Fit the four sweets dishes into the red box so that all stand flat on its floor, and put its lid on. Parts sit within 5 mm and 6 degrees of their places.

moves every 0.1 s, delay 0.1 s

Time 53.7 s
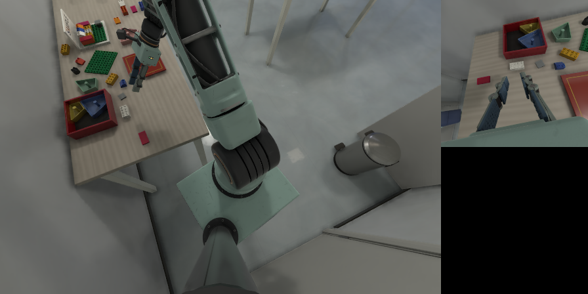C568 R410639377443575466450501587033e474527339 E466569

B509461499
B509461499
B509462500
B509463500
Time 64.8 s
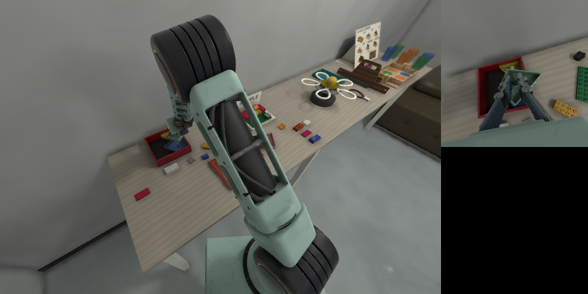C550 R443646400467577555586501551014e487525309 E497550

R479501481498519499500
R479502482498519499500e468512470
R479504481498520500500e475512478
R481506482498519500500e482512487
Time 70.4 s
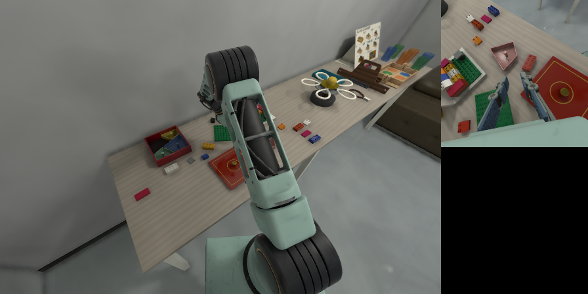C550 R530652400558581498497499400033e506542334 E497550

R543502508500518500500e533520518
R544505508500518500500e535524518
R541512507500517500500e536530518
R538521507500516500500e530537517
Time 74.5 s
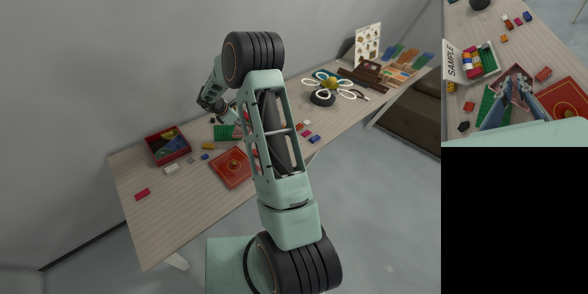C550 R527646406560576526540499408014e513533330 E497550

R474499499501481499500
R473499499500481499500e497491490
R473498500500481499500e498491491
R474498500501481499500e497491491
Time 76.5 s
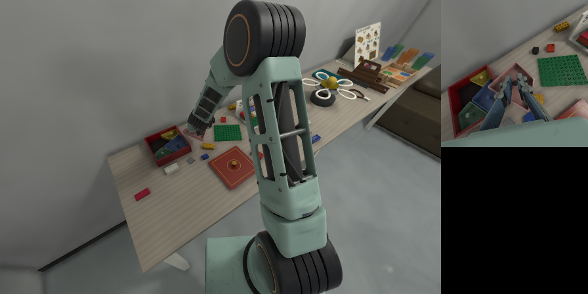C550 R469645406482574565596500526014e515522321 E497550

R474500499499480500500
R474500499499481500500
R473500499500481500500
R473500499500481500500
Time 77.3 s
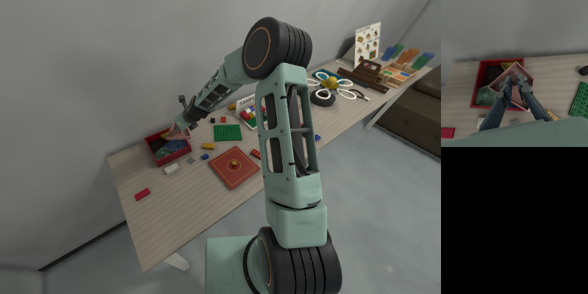C550 R446646405451577542566501575014e524531330 E497550

R474501499500481499500
R473501498500481499500
R474501498499481499500e496523514
R474501498499481499500
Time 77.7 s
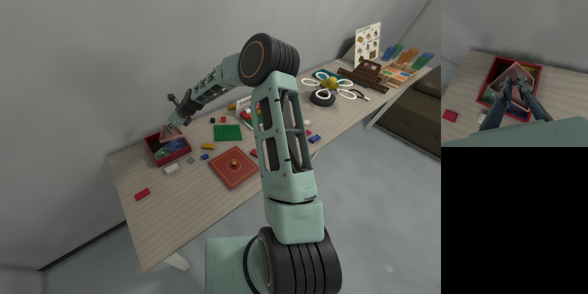C550 R434646404443578526542501591014e522538336 E497550

R474503499500482499500
R473504498501481499500
R474505498501482499500
R477506499500484499500
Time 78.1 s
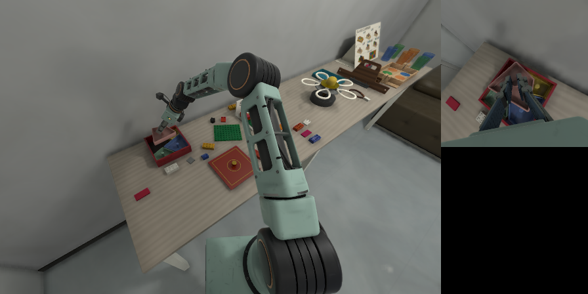C550 R423647404440579508514501599014e517549341 E497550

R486505499500490500500
hold
hold
hold
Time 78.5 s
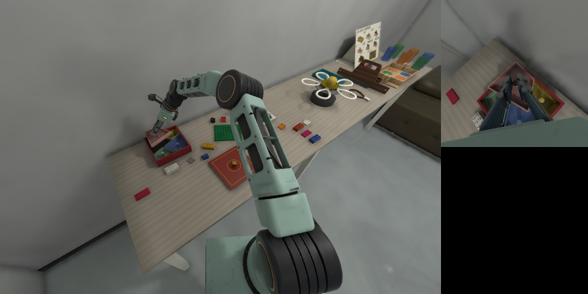C550 R416650403440580498498501600014e511558344 E497550

R496505500500497499500
R493510500500495499500
R494509500
R499503500500499500500
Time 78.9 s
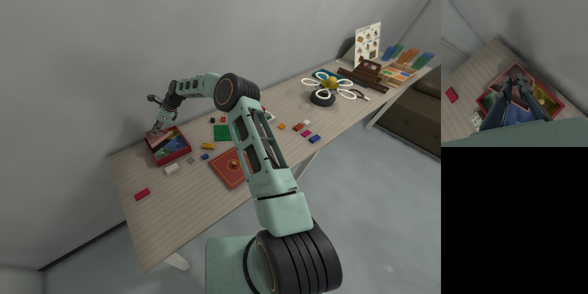C550 R415652403441580496494501600014e509561344 E497550

R501498500
hold
hold
hold
R500505500
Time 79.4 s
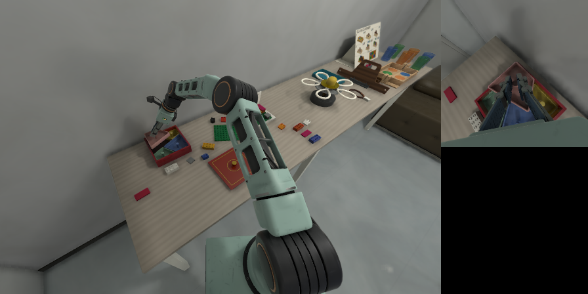C550 R414652403441580496493501600014e508562344 E497550

R499510501500500499500
R498514501
R498513500
R498513500
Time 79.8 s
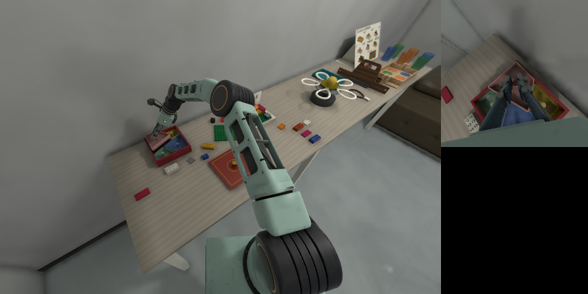C550 R414657404441581495493501600014e507565345 E497550

R499513500
R499513500
R500513500
R500512500
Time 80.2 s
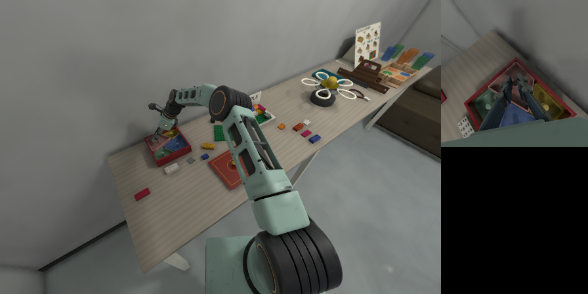C550 R413663404441581495493501600014e506569346 E497550

R501511500
hold
R500501500
hold
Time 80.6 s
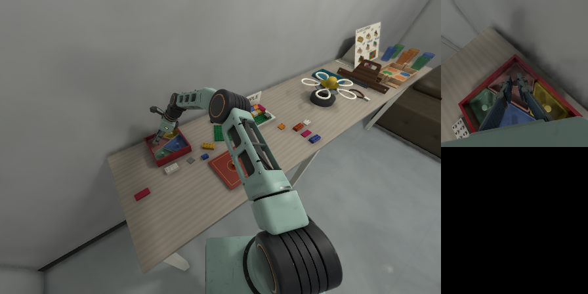C550 R413667404441581495494501600014e506572346 E497550

hold
R500501500500500500510
hold
hold
hold
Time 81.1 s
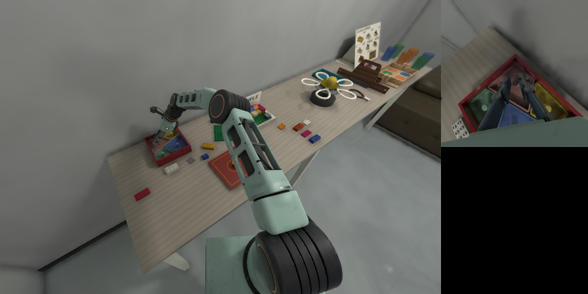C550 R413667404441581495494501600024e506572346 E497550

R500495500
R500485500
R505474498500502500518
R515466495500503500500
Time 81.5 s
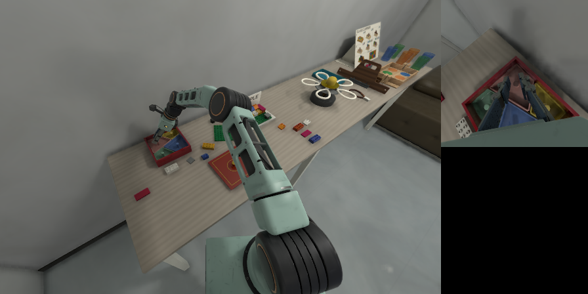C550 R414663404441581496494501600024e506570346 E497550

R529468490500505501500e534456495
R541479486500508502500e545457493
R550490483500510502500e549461491
R551496481499510502500e548469489
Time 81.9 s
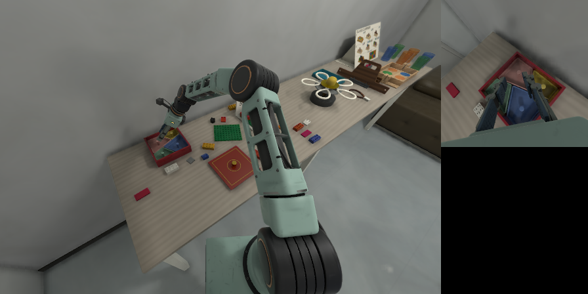C550 R428651399440580503504500600042e519552343 E497550

R551499481499509502500e546476488
R551501482499509502500e545480487
R551501482499510501500e545484485
R551501481499510501500e546487483
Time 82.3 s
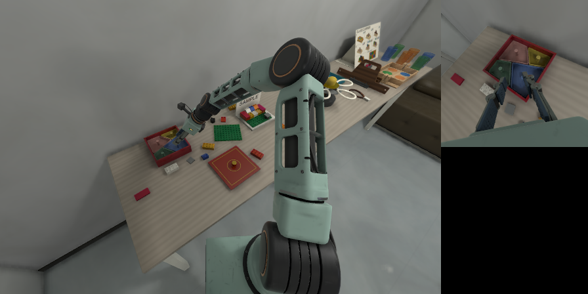C550 R450651391438578512519500598042e540541337 E497550

R552500481500510502500
R552500482500510502500
R551501482500510501500
R551501482500510501500
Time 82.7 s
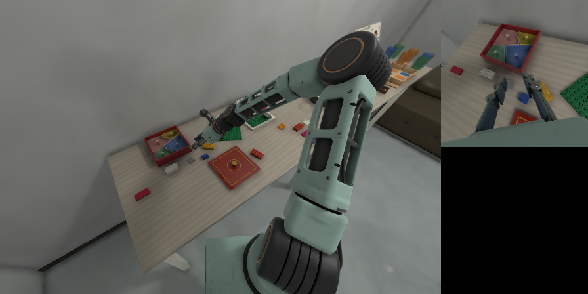C550 R472651383439576522535500594042e560536329 E497550

R552500482500510502500
R552500483500510502500
R551502482500510502500
R551505482500510501500
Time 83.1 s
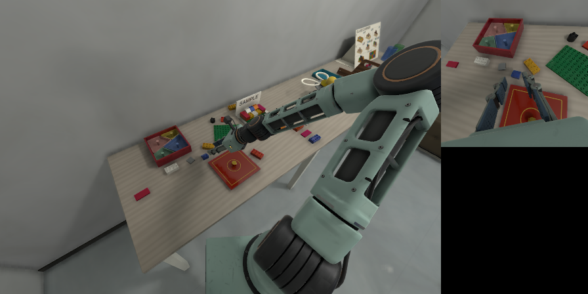C550 R495651375442575532549500587042e580535315 E497550

R549511483501509501500
R543520485501508501500
R532526489500506501500
R516525495500503500500
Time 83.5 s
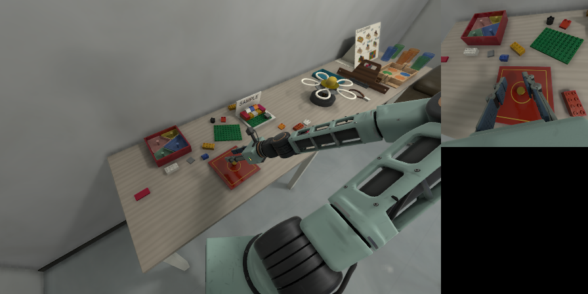C550 R515657368445573541560500580042e597541300 E497550

R505519499
hold
hold
R500500500
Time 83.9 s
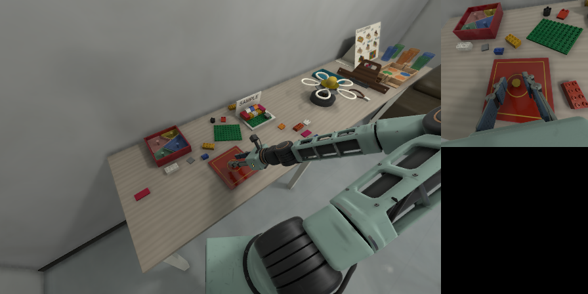C550 R517663367446573542561500579042e603549300 E497550

hold
R500503500
R498508501499501501500
R497511502499501501489
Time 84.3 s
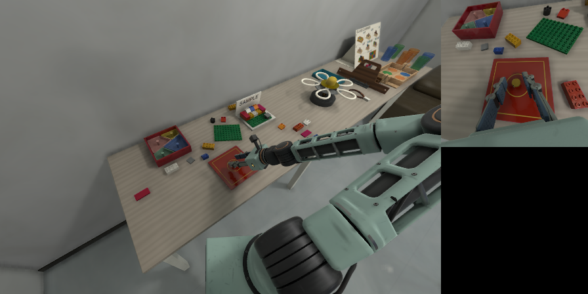C550 R517664367446573542562500579042e603549300 E497550

R498510502
R499507500
hold
hold
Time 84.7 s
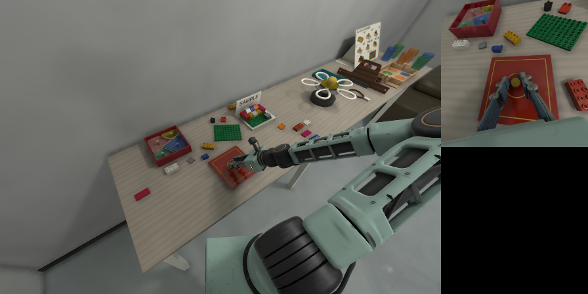C550 R516668368446573542562501578031e604554302 E497550

hold
R500500500500500500469
hold
hold
R500500500
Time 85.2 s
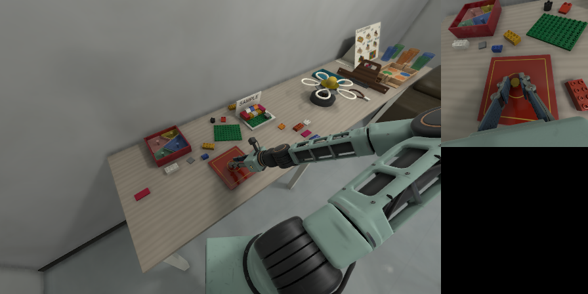C550 R516668368446573542562501578024e604554302 E497550

hold
hold
R500495500
R500486500
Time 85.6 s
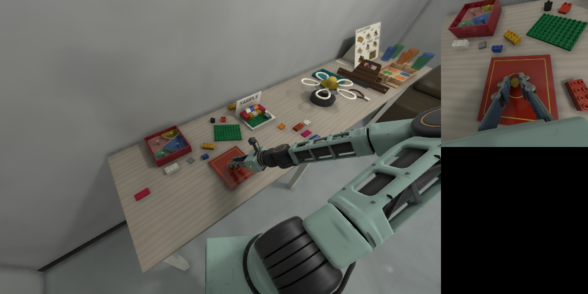C550 R516668368446573542562501578024e604554302 E497550

R498472501
R494459502
R485458506
R470464511501500500500
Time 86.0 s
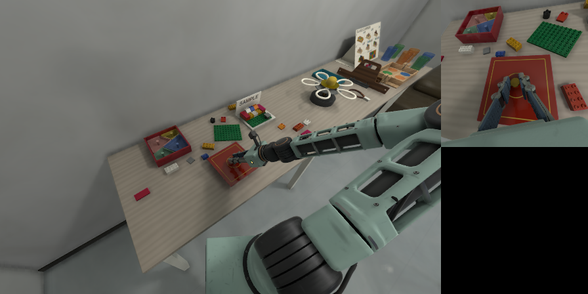C550 R515658368446573542562502578024e599543299 E497550

R458476515
R452487516501501500500
R451494517e464495535
R451497518
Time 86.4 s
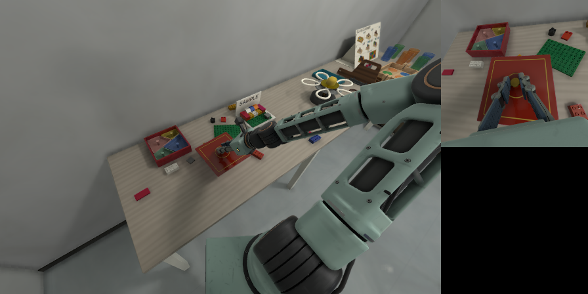C550 R499647374447573542563501578024e586533307 E497550

R451499518500501500500
R451499517
R451498517
R451498518
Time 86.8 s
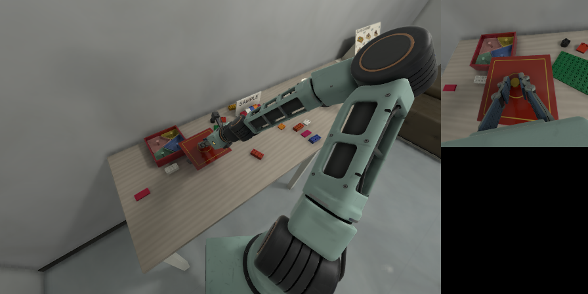C550 R478647381447573543564501577024e568532321 E497550

R452499518501501500500
R450499517
R451499517500502501500
R451499517
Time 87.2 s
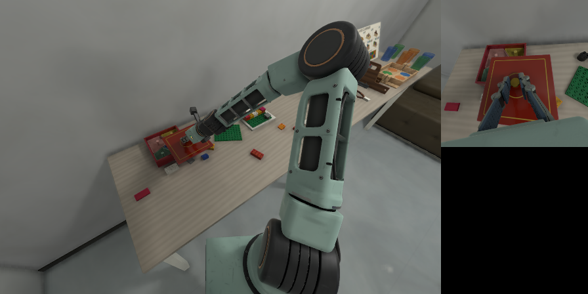C550 R456647389448573544564500576024e548533330 E497550

R453501517
R453504517501501500500
R463508514
R477512509
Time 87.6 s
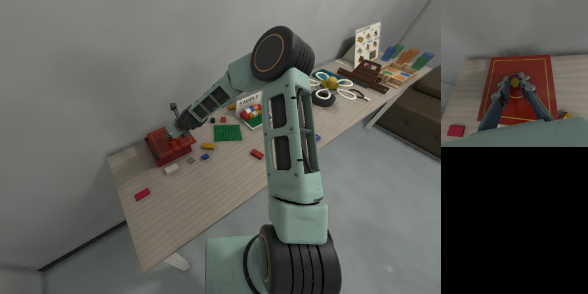C550 R435648397448573544566501575024e526535334 E497550

R491510505
R499505502
hold
hold
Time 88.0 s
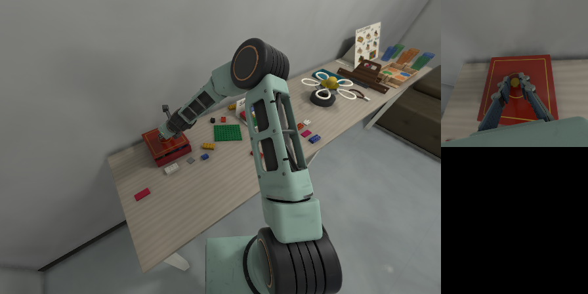C550 R428652399448573545566501575024e519540336 E497550

hold
R501502500
R501504500500501500500
R501506500
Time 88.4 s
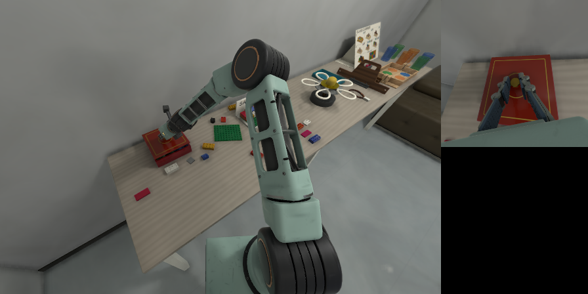C550 R429653399449573545566501575024e520540337 E497550

R501506500
R500507500
R500507500
R500506499
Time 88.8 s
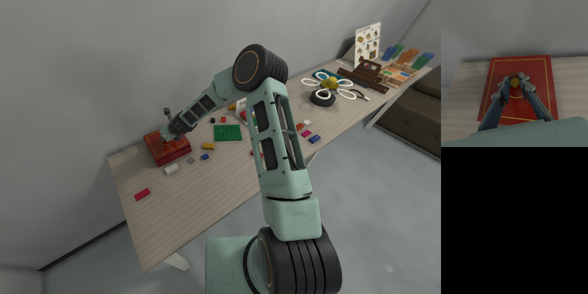C550 R429656400449573545567501574024e520543339 E497550

R501505499
R501503500
hold
hold
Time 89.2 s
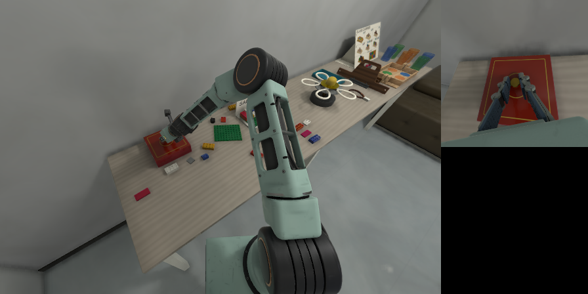C550 R429658400448573545567501574024e521546340 E497550

R500502500500500499513
hold
hold
hold
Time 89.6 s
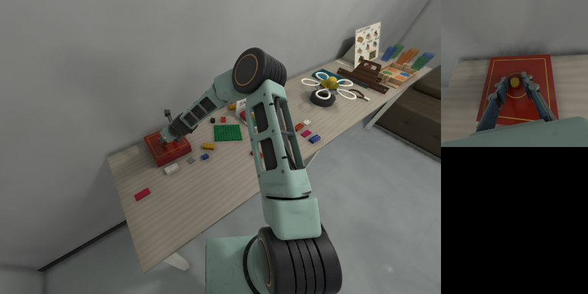C550 R429658400449573545567501574037e520545340 E497550

R501495499500500500540
R503487497500500500540
R507476494500500500540
R513466489500500500540
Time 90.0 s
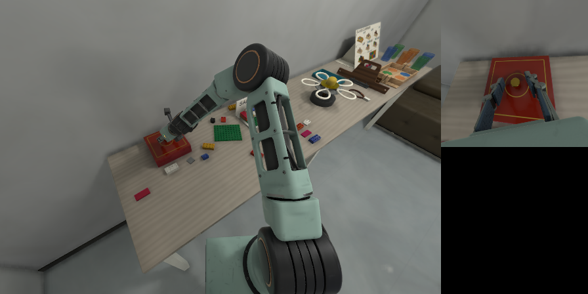C550 R430655399449573545567501574061e521543339 E497550

R518462484500500500532
R522464481
R520470482
R516478487
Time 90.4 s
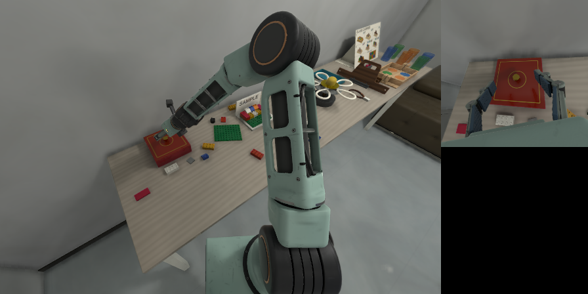C550 R438639392449573545567500574100e526529329 E497550

R509488492
R504496497
hold
hold
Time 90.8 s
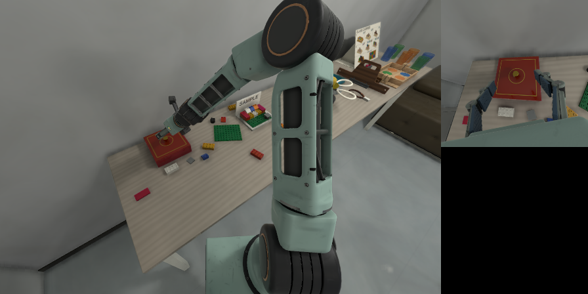C550 R441635389449573545567501574100e530522323 E497550

hold
hold
hold
hold
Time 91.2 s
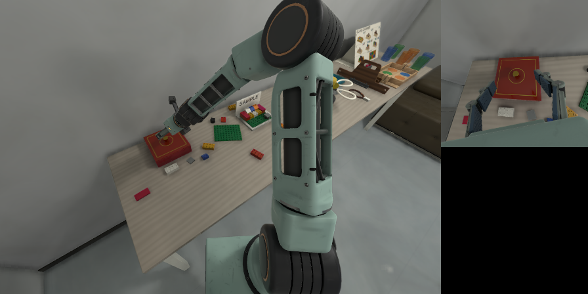C550 R441635389449573545567501574100e530522323 E497550

hold
hold
hold
hold
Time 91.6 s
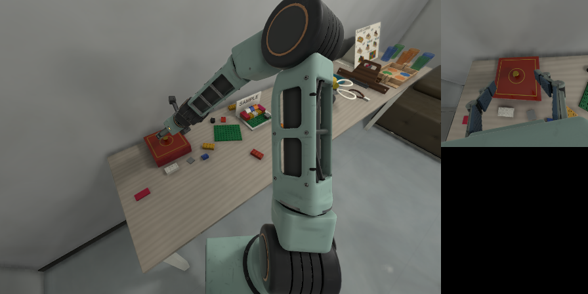C550 R441635389449573545567501574100e530522323 E497550

done
